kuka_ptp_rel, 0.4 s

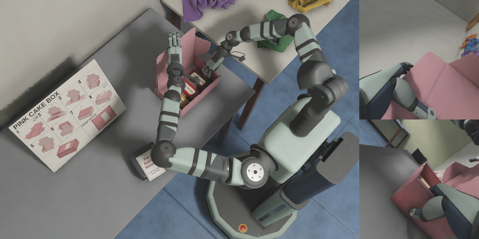R joints 99 35 42 81 -2 -39 -105, 523 -118 34, 1 24 -97, 6 97 24, 10, tips 13 25 105, 18 49 105, 4 47 106, -11 49 103. L joints 103 39 71 101 3 16 -78, 620 10 269, 49 -45 -75, -56 50 -66, 81, tips 12 31 89, 18 -110 90, 3 -111 91, -11 -111 88. Torso joints 697. Base. Camera 42 614 1585, 25 -28 -93, -71 -70 2

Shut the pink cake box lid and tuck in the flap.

R: PTP_REL {A1 -1.43, A2 -0.49, A3 -0.05, A4 -1.18, A5 -0.72, A6 -0.01, A7 -0.32}
R: GRIP(0.0)
R: SET_thumb({thumb_x 1.0, thumb_y 11.7, thumb_z -3.7})
R: SET_index({index_x -0.5, index_y -5.9, index_z -2.1})
R: SET_middle({middle_x -0.1, middle_y -2.6, middle_z -1.9})
R: SET_ring({ring_x 0.2, ring_y -2.2, ring_z -0.9})
L: PTP_REL {A1 -0.02, A2 -0.05, A3 0.00, A4 -0.08, A5 0.00, A6 -0.03, A7 0.01}
